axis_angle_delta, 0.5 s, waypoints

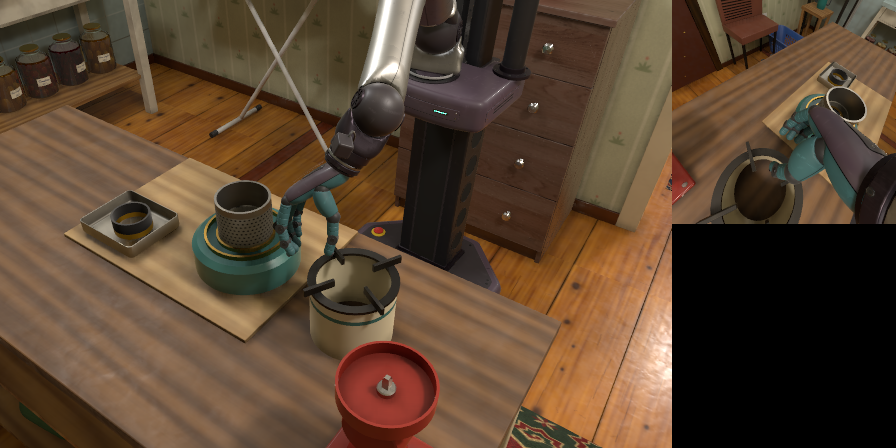R 707 163 165, 29 30 -91, 40 -90 -18, 46, tips 15 16 124, 21 77 125, 4 77 125, -12 77 122, -27 80 109. Camera 1244 607 771, -63 -46 -63, -60 80 2

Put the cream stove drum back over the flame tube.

position: 0.1 0.3 -2.2; rotation: 0.17 -0.68 0.71 0.2; gripper: 3.6; thumb: 0.0 0.5 0.0; index: 0.0 -0.5 0.0; middle: 0.0 -0.5 0.0; ring: 0.0 -0.5 0.0; little: 0.0 -0.4 0.0
